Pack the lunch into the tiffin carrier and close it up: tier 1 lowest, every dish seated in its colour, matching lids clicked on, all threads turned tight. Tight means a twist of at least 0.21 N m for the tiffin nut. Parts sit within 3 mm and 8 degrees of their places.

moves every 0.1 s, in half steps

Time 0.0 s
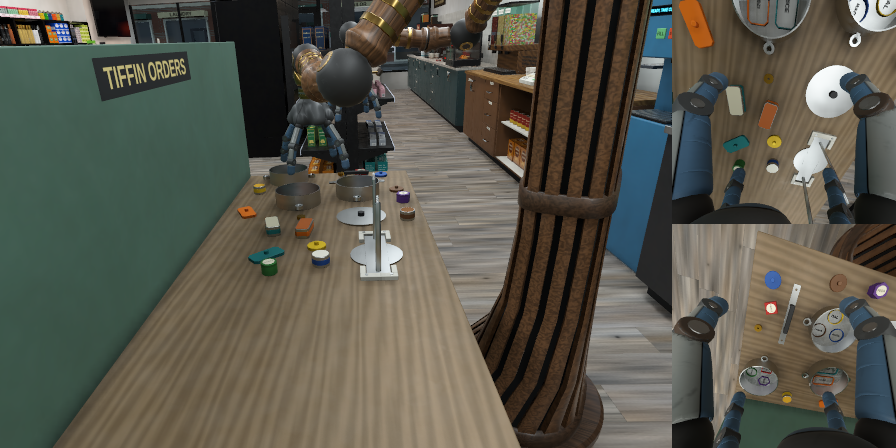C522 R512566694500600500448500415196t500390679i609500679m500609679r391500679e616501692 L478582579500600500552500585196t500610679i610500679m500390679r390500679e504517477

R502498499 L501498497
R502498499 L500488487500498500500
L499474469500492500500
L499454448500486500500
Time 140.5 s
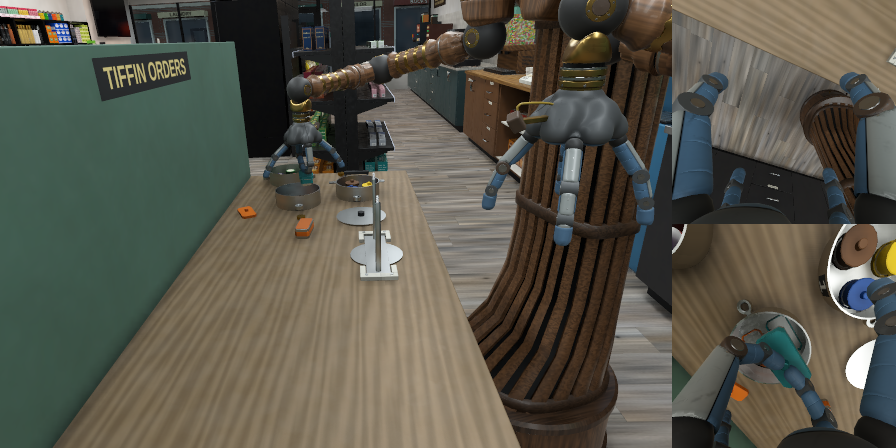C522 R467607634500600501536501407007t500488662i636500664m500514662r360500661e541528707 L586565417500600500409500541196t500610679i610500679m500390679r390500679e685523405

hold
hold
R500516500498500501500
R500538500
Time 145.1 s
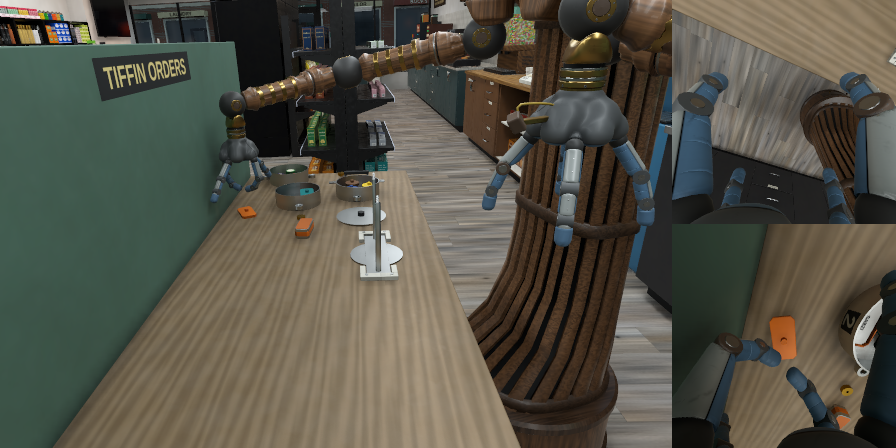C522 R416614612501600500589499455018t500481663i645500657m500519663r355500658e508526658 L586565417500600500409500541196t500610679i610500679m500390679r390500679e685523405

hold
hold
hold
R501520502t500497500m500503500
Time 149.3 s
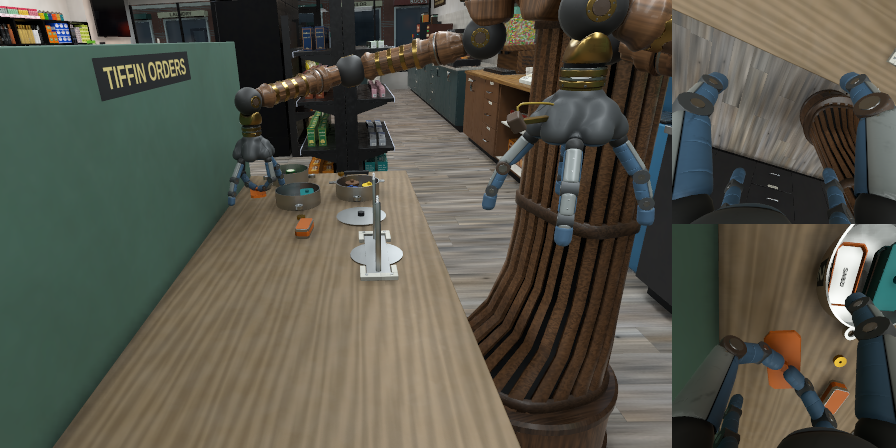C522 R430610599499600500583501444007t500487662i616500677m500513661r385500677e511526665 L586565417500600500409500541196t500610679i610500679m500390679r390500679e685523405

R590492422499524498500e504508503
R593492419499524498500e498506492
R593492419499524498500e493504483
R593494420499524498500
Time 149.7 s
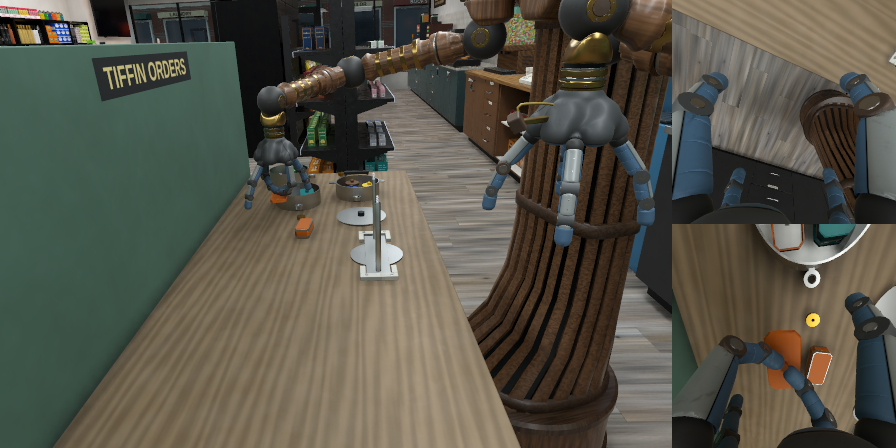C522 R452608579499600501569502428007t500487662i616500677m500513661r385500677e511527666 L586565417500600500409500541196t500610679i610500679m500390679r390500679e685523405

R586492427499522498500
R574492435499520498500
R558494451499514498500
R543498466498510496500e493504479
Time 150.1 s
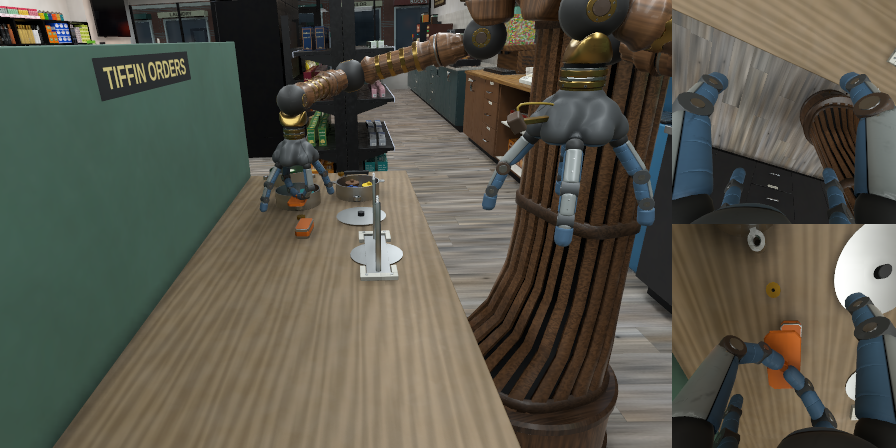C522 R467607566499600501559501419007t500487662i616500677m500513661r385500677e510529661 L586565417500600500409500541196t500610679i610500679m500390679r390500679e685523405

R523498483e494500485
R507498496
R504498503500500500500
hold
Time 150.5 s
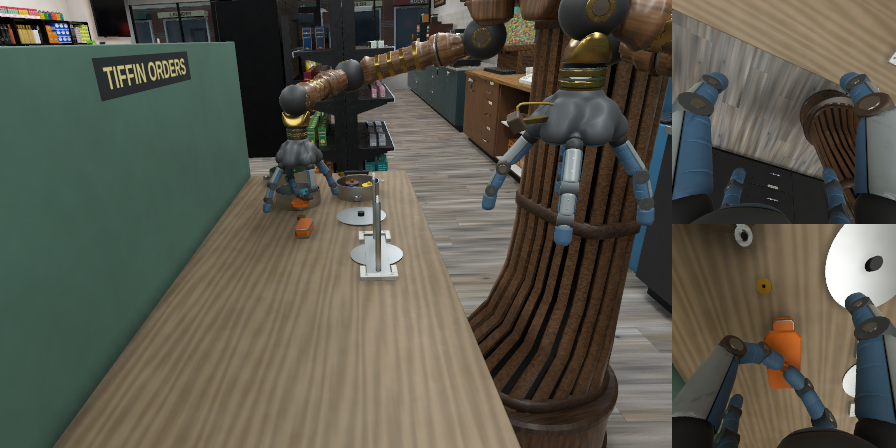C522 R469607564499600501557501418007t500487662i616500677m500513661r385500677e510529660 L585565417500600500409500541196t500610679i610500679m500390679r390500679e685523405

hold
hold
R501518502
R501540502500498500500m501490494
R501552502
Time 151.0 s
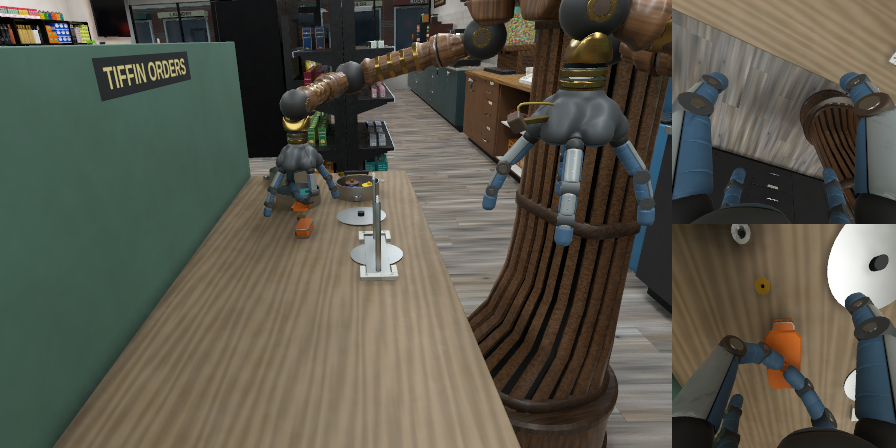C522 R469611564500600501558501418007t500487662i616500677m500513662r385500677e510532660 L586565417500600500409500541196t500610679i610500679m500390679r390500679e685523405

R501554502500498500500
R504548503
R504534503e503516494
R501516502e501504497
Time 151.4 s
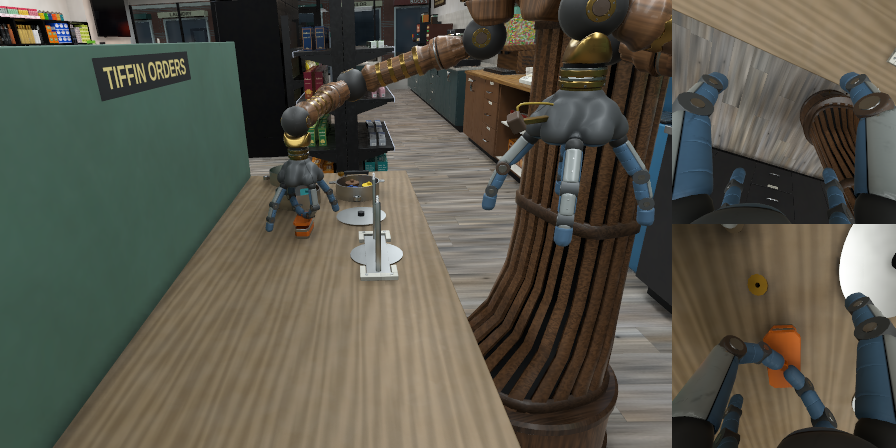C522 R469621564500600501559501419007t500487662i616500677m500513662r385500677e511537658 L585565417500600500409500541196t500610679i610500679m500390679r390500679e685523405

R501504502498500501500
hold
hold
R501506502
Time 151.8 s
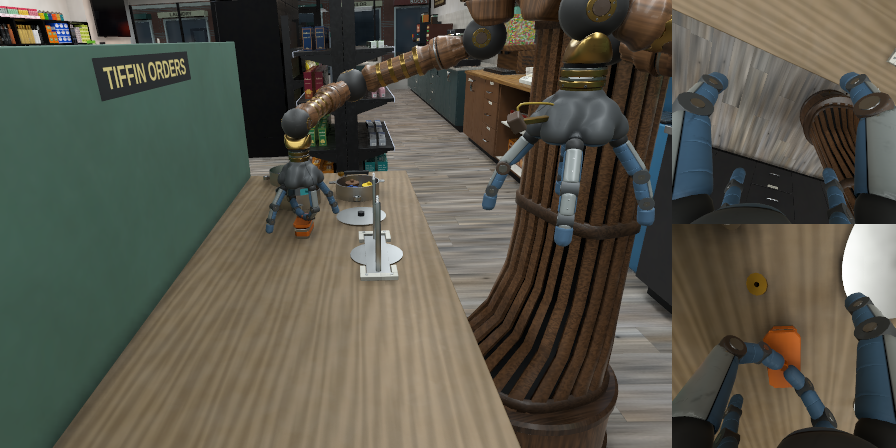C522 R469623564500600500558500419007t500487662i616500677m500513662r385500677e511537659 L586565417500600500409500541196t500610679i610500679m500390679r390500679e685523405

R501514502
R503516501
R501514502
R501516502
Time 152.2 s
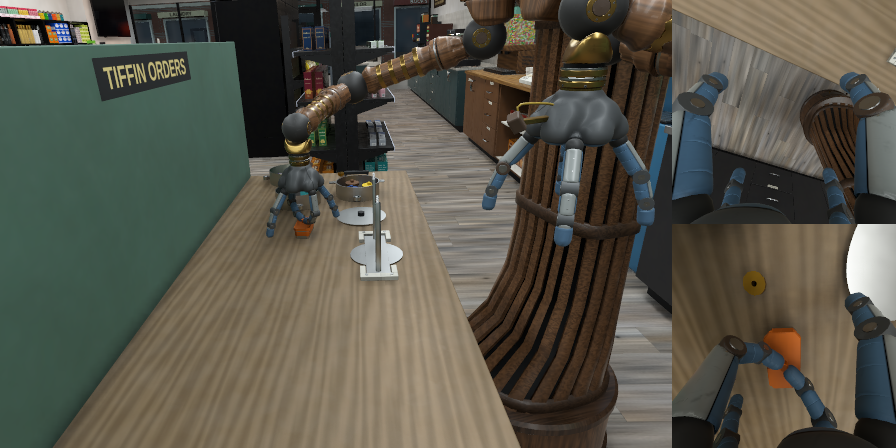C522 R469626564500600500559500419007t500487662i616500677m500513662r385500677e512539658 L586565417500600500409500541196t500610679i610500679m500390679r390500679e685523405

R502520504
R502528504
R502536504
R502534504
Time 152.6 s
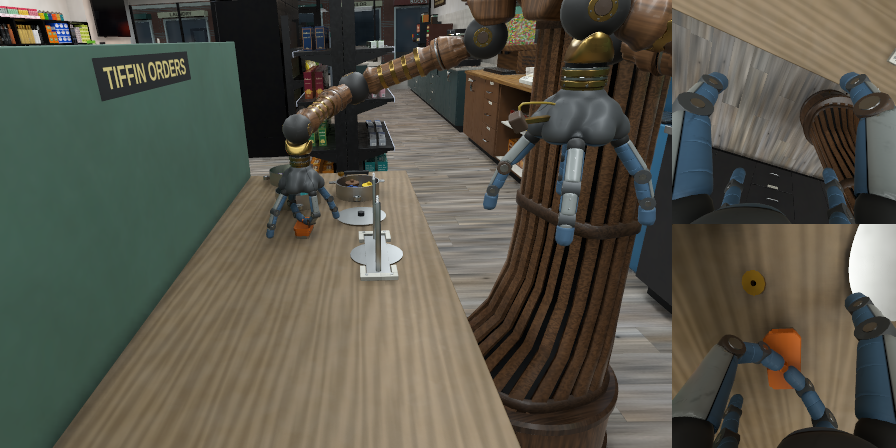C522 R469627564499600500559500419008t500486659i616500677m500513659r385500677e512540658 L586565417500600500409500541196t500610679i610500679m500390679r390500679e685523405

hold
R502524504
R502514504
R502504504
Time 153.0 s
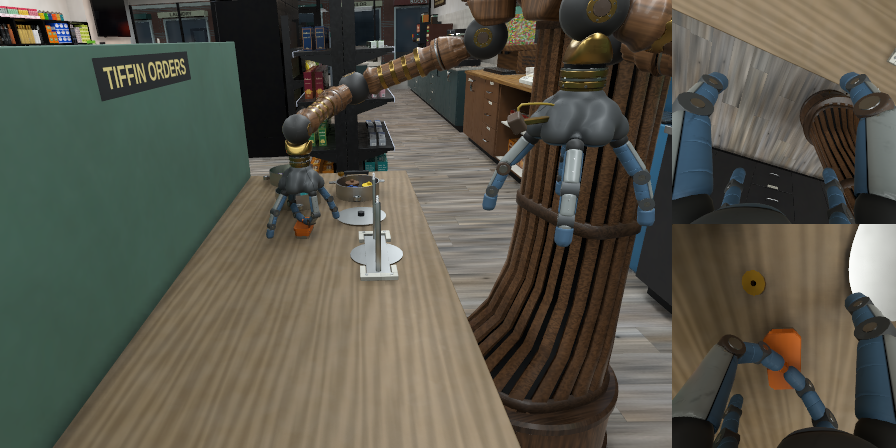C522 R469626564500600500559500419008t500486660i616500677m500513660r385500677e512540658 L586565417500600500409500541196t500610679i610500679m500390679r390500679e685523405

R502496504e496492497
R502496504
Rt500507496m500490493
hold
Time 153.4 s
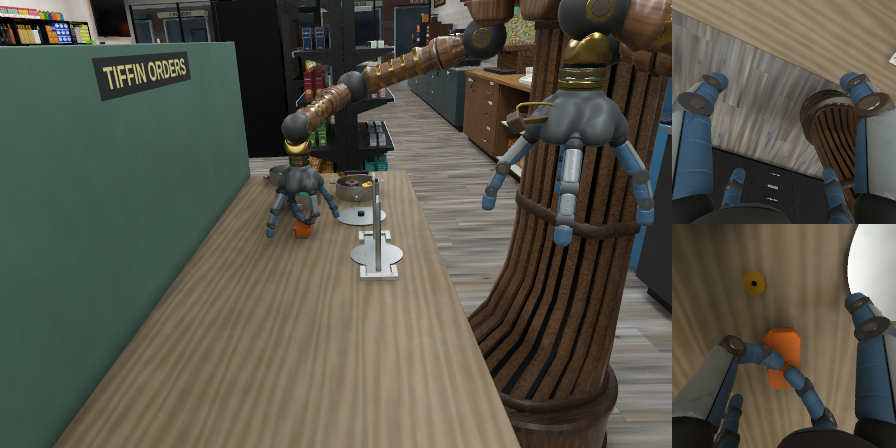C522 R469626564500600500559500419007t500487661i616500677m500513662r385500677e512539658 L585565417500600500409500541196t500610679i610500679m500390679r390500679e685523405

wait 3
Rt500503497m500494496
Rt500499500m500499500
Rm500501500
Rt500499500m500502500
Rt500498500m500502500
Rt500497500m500503500
Rt500493500i512500493m500507500r487500494
